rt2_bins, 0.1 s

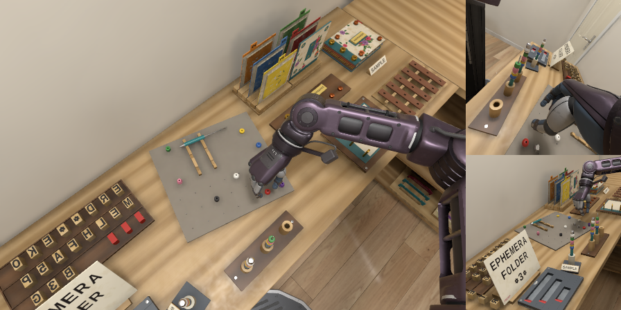R 436 -98 109, -21 -2 -98, -16 99 1, 16, tips 12 19 104, 13 60 105, 5 37 62, -9 34 55, -18 33 50. Camera 269 70 737, 39 -18 -90, -37 -93 3

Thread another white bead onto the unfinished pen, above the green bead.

0 141 119 121 128 128 117 204 128 128 128 128 128 128 128 128 128 128 128 128 128 128 128
